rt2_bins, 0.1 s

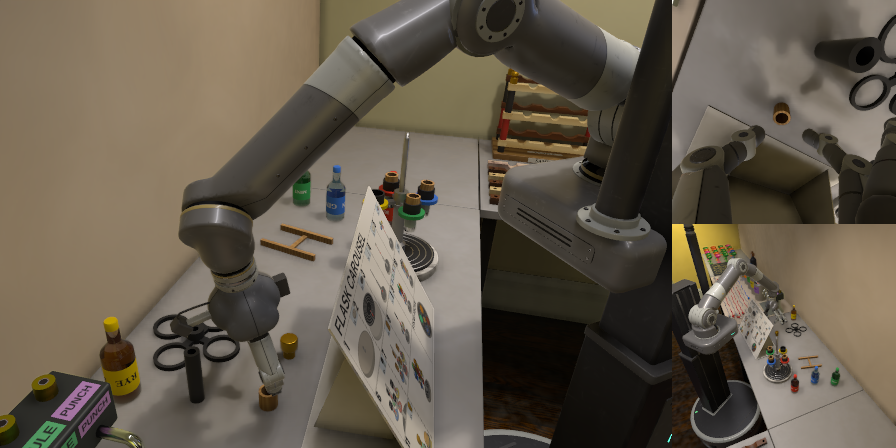R 123 591 84, 4 -20 -98, 100 1 4, 50, tips 0 -38 176, 30 125 157, 0 35 178, -30 124 157. Base. Camera -480 758 660, 80 -37 -47, -40 -91 3

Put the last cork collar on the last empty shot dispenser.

0 128 128 125 128 128 128 171 128 128 128 128 128 128 128 128 128 128 128 128 128 128 128
